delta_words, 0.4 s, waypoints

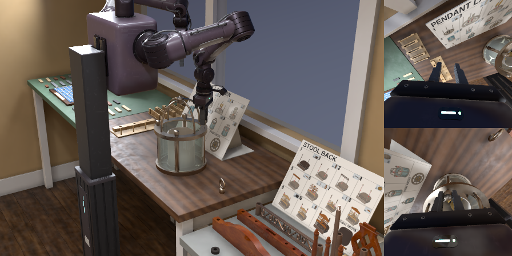R 52 773 1955, 0 100 0, -34 0 -94, 22. L -51 624 2357, 0 100 0, 6 0 -100, 32. Base. Camera 990, 0 38 92, 100 0 0

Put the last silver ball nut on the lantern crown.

R down 5 ccw 36 close 22 L near 1 B500500500
